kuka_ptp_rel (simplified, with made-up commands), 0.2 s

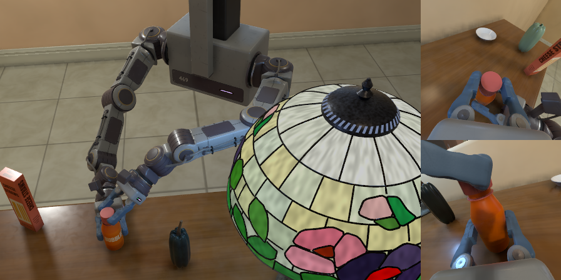R joints 80 -2 39 29 -33 4 127, 650 26 47, 74 67 -6, 67 -74 0, 45. L joints 93 15 90 60 31 18 102, 648 29 123, 81 -36 -46, -41 -91 0, 33. Torso joints 306. Base. Camera 1141 577 983, -66 -35 -67, -46 89 -1

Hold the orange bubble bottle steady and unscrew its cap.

R: PTP_REL {A1 -0.02, A2 -0.01, A3 0.00, A4 -0.06, A5 0.00, A6 -0.04, A7 0.01}
R: GRIP(36.6)
L: PTP_REL {A1 0.09, A2 -3.46, A3 0.99, A4 -1.33, A5 3.93, A6 8.94, A7 5.98}
L: GRIP(24.8)
